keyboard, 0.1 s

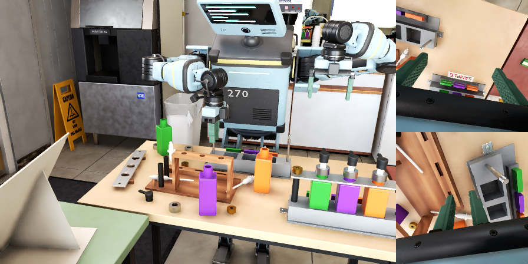R 57 437 1146, 1 100 0, 39 0 92, 25. L 443 285 1150, 0 100 1, 97 0 -24, 110. Base. Camera 576, 0 34 94, 100 0 0

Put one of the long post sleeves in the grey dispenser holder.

R> a21 r3 s7
